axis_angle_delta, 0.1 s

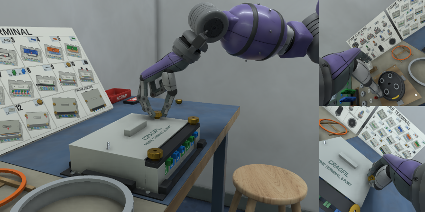R 422 -155 72, 0 1 -100, 99 14 0, 10, tips 9 33 123, 25 55 125, 7 63 125, -10 44 55. L 411 354 255, 0 0 -100, -100 0 0, 96, tips 15 12 123, 21 -106 124, 4 -106 125, -13 -107 122. Base. Camera 156 400 245, 41 -88 -25, -91 -42 -1

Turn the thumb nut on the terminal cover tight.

right position: 0.0 -0.1 0.0; rotation: -0.01 0.01 1.00 10.8; gripper: 0.0; thumb: 1.6 3.1 -1.4; index: -0.5 -1.3 -0.6; middle: -0.1 -1.9 -0.9; ring: 0.0 0.0 0.1
left position: 0.0 -0.1 0.0; rotation: 0.92 0.32 -0.21 0.1
base: 0.0 0.0 0.0
